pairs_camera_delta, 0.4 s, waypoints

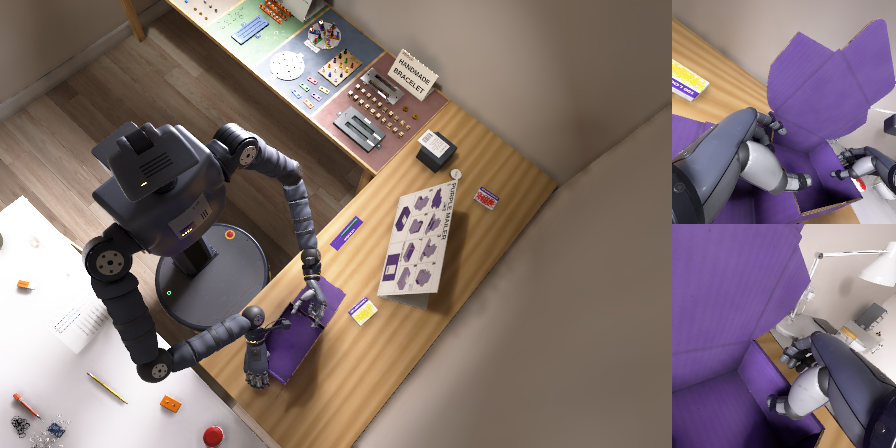R -231 496 1526, 6 64 76, 2 76 -65, 49, tips 15 15 124, 21 79 125, 4 79 125, -13 79 122, -28 81 109. L -109 328 1600, -55 81 -22, -84 -53 12, 45, tips 27 -6 125, 20 -88 126, 6 -43 72, -10 -41 64, -21 -39 58. Base. Camera 1683, 10 -35 -93

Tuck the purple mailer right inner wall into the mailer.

R: position x=+12 y=-3 z=-4 rotation rx=-10.6 ry=-11.9 rz=-7.3 grip=+2 thumb thumb_x=+0 thumb_y=-1 thumb_z=+0 index index_x=+0 index_y=+1 index_z=+0 middle middle_x=+0 middle_y=+1 middle_z=+0 ring ring_x=+0 ring_y=+2 ring_z=+0 little little_x=+0 little_y=+1 little_z=+0 | L: position x=+0 y=+2 z=+15 rotation rx=+0.8 ry=-0.7 rz=-0.1 grip=+4 thumb thumb_x=-12 thumb_y=+3 thumb_z=-1 index index_x=-5 index_y=-3 index_z=-1 middle middle_x=+0 middle_y=+0 middle_z=+0 ring ring_x=+0 ring_y=+0 ring_z=-1 little little_x=+0 little_y=+0 little_z=+0 | base forward=+0 left=+0 turn_left=+0.0
